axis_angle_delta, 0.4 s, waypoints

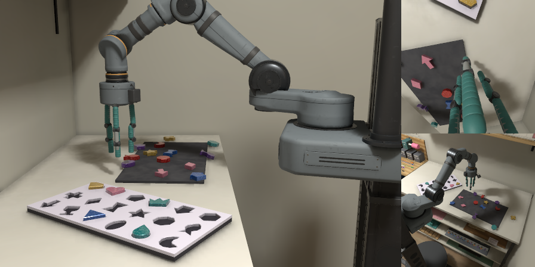R 632 -4 898, -1 0 -100, 69 73 0, 53. Base. Camera 73 1086 1197, 27 -94 -20, -96 -28 0

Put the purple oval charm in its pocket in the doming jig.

position: 0.4 -6.2 -1.5; rotation: -0.01 -0.02 -1.00 10.6
base: 0.0 0.0 0.0
